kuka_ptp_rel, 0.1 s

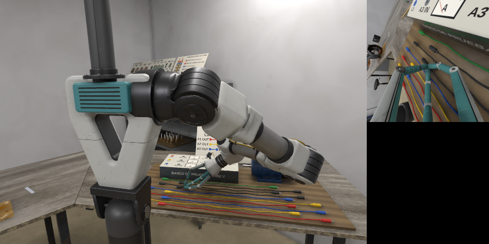R joints 36 49 -57 104 99 -56 117, 483 -52 932, -5 78 -63, 4 -63 -78, 0, tips 0 -4 201, 5 3 201, -5 3 201. Torso joints 524. Base. Camera -462 -307 1461, 94 26 -21, 26 -97 -3

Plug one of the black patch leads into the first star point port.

PTP_REL {A1 1.35, A2 1.07, A3 -0.25, A4 1.79, A5 0.58, A6 -0.13, A7 1.69}
GRIP(9.2)
SET_thumb({thumb_x 0.0, thumb_y 1.2, thumb_z -0.6})
SET_index({index_x -1.5, index_y -0.8, index_z -1.0})
SET_middle({middle_x 1.5, middle_y -0.8, middle_z -1.0})
SET_torso({t1 -0.9})
